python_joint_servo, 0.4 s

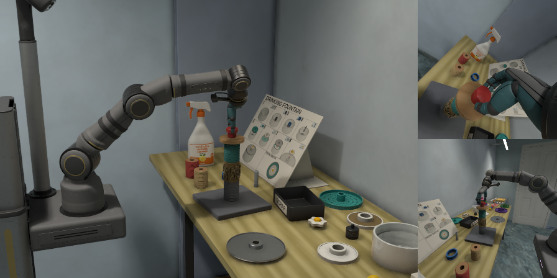R joints 24 38 23 48 22 88 -78, 560 -6 277, 1 0 -100, 31 95 0, 35, tips 12 15 104, 18 63 105, 3 63 106. Torso joints 512. Base. Camera -49 -1522 722, 31 91 -28, 94 -33 0
arm.servo_j([0.421, 0.671, 0.400, 0.844, 0.388, 1.527, -1.367])
arm.gripper.move(0.035)
arm.move_thumb(0.012, 0.015, 0.104)
arm.move_index(0.018, 0.063, 0.105)
arm.move_middle(0.003, 0.063, 0.106)
torso.move(0.512)
base.move(0.000, 0.000, 0.000)

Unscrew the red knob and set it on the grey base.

arm.servo_j([0.319, 0.246, 0.229, 1.434, 0.268, 0.897, -0.561])
arm.gripper.move(0.046)
arm.move_thumb(0.013, 0.009, 0.104)
arm.move_index(0.018, 0.069, 0.105)
arm.move_middle(0.003, 0.070, 0.106)
